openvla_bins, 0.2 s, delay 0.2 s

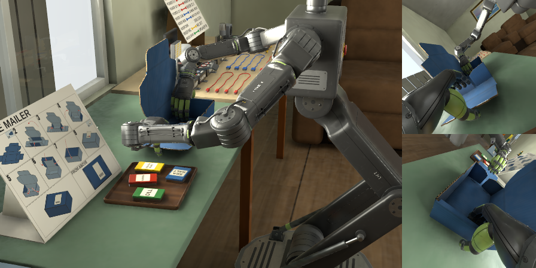R -50 -73 2092, 2 91 41, -26 40 -88, 48, tips 15 14 124, 21 77 126, 4 78 125, -12 79 122, -28 82 109. L -122 25 1766, 17 56 81, -20 83 -53, 68, tips 15 -5 125, 21 -88 125, 4 -87 125, -12 -88 121, -27 -90 109. Base. Camera 727, -1 -93 -37

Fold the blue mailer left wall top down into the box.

128 128 128 128 128 128 148 128 128 128 128 128 128 128 128 128 128 128 128 128 128 128 131 110 136 138 129 125 171 128 128 128 128 128 128 128 128 128 128 128 128 128 128 128 128 128 128
